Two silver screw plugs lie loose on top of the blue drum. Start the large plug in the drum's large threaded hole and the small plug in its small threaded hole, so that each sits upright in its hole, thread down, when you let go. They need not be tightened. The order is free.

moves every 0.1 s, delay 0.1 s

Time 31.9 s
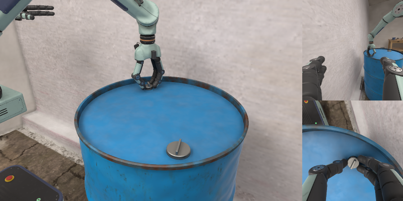C528 R496609488500600500592500540026t500475676i515523678m485523678e423492468 L358551583598507482481502402152t500592677i515409678m485409678e252477556

R499501500500552500500
R500501500500553500500
R500501500500553500500
R500501500500553500500
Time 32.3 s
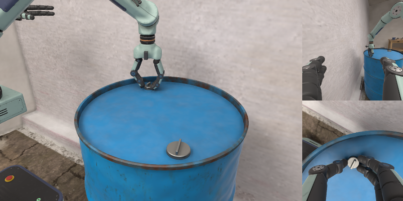C528 R496609489500600500594500465026t500475676i515523678m485523678e421494476 L358551583598507482481502402152t500592677i515409678m485409678e252477555

R500501500500553500500
R500501500500553500500e492511526
R500501500500553500500
R500501500499553500500
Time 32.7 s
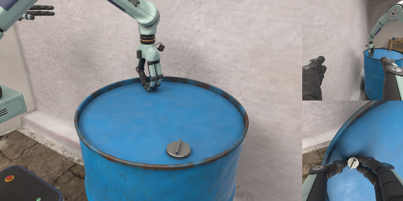C528 R496609489500600500543500410026t500475676i515523678m485523678e417498486 L358551583598507482481502402152t500592677i515409678m485409678e252477556

R500501499500553500500
R500501499500553500500
R500501499500553500500
R500501500500553500500
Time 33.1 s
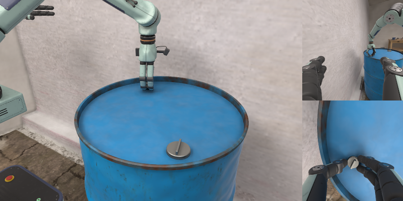C528 R496609489500600500467500406026t500474676i515523678m485522678e415504496 L358551583598507482481502402152t500592677i515409678m485409678e252477556

R500501499500553500500
R500501499500553501500e495525522
R500501499500552501500t500512496i500492497
R500501499499546500500t500506498i500496499m500496499
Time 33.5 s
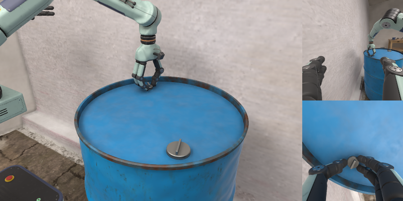C528 R496609489500600500411500455026t500474677i515522678m485522678e413514504 L358552583598507482481502402152t500592677i515409678m485409678e252477555

R500501499499536500500t500499500i500500501m500499500
R500501500500522500500i500501500m500501500
R500501500500509500500
R500501500t500499500i500502500m500501500
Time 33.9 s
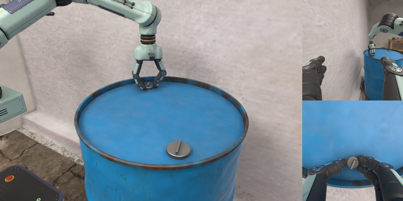C528 R496609489500600500401500490029t500472677i515523678m485524678e412518508 L358551583598507481481502402152t500592677i515409678m485409678e252477555

Ri500502500m500501500
Rt500495500i500507500m500506500
Rt500490500i500512500m500512500
Rt500488500i500514500m500514500
Rt500489500i500512500m500513500
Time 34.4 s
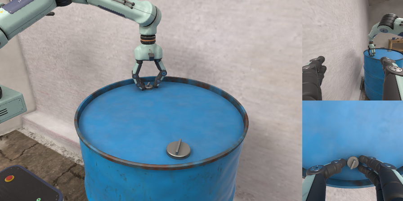C528 R496609489500600500401500489042t500466677i515531678m485530678e412518508 L358551583598507481481502402152t500592677i515409678m485409678e252477555

Rt500497500i500509500m500509500
R500498500t500502500
R500495500t500504500i500503500
R500488500i500497500m500497500
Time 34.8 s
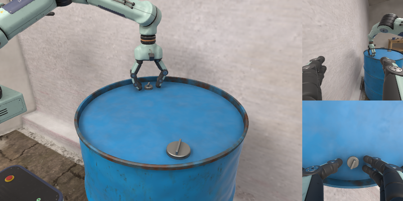C528 R496609489500600500401500489057t500461677i515541678m485541678e412518508 L358551583598507482481502402152t500592677i515409678m485409678e252477555

R499481499t500502500i500495500m500495500
R493470497502500496500i500494500m500494500
R486459495504500491500
R477454491505500487500
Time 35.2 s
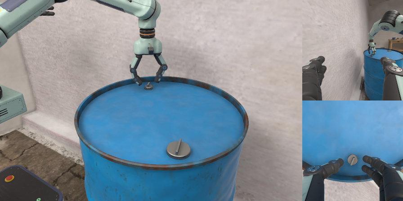C528 R495599488504600502401504489051t500463677i515537678m485536678e405508507 L359552583598507481481502402152t500592677i515409678m485409678e252477556

R470457488505500486500e445462502
R467466486505500487500e445468501
R467474487505500488500
R474482489504500491500
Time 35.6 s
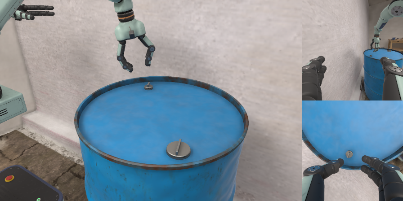C528 R483582483524597510404525490049t500463677i515535678m485535678e382494507 L358551583598507481481502402152t500592677i515409678m485409678e252477556

R482489493502500494500
R492496496
R497499499
hold
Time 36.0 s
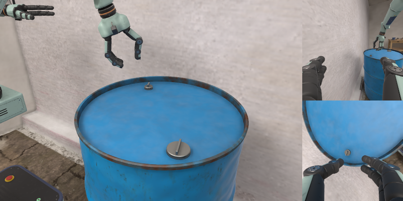C528 R476578481532594512406533491049t500463677i515535678m485535678e375491506 L358551583598507481481502402152t500592677i515409678m485409678e252477556

hold
hold
hold
hold
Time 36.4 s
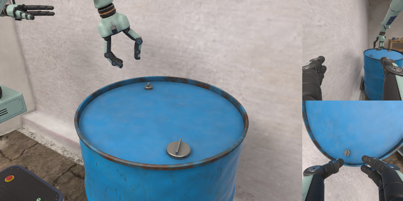C528 R476578481532594512406533491049t500463677i515535678m485535678e375491506 L358551583598507482481502402152t500592677i515409678m485409678e252477556

hold
hold
hold
hold
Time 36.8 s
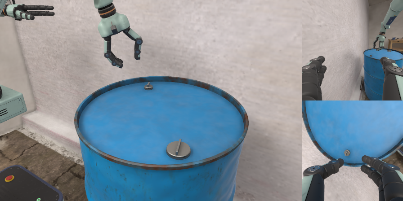C528 R476578481532594512406533491049t500463677i515535678m485535678e375491506 L358551583598507481481502402152t500592677i515409678m485409678e252477555

hold
hold
hold
hold
